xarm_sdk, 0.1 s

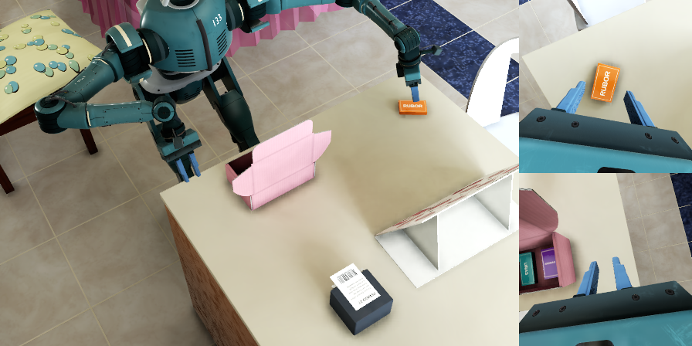R 453 -233 139, 50 1 -87, 1 -100 0, 26. L 508 550 88, 14 20 -97, 82 -57 0, 70. Base. Camera 1536 -602 1536, -55 30 -78, 53 85 -5
right.set_servo_cartesian([452.6, -233.0, 139.3, -180.0, -29.9, 0.6])
right.set_gripper_position(203)
left.set_servo_cartesian([507.7, 550.3, 88.1, -179.8, -14.2, 55.1])
left.set_gripper_position(544)
base.move(0.0, 0.0, 0.0)

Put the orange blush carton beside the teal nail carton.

right.set_servo_cartesian([452.4, -232.8, 139.3, -180.0, -29.9, 0.6])
left.set_servo_cartesian([508.4, 551.0, 73.1, -179.8, -14.2, 55.1])
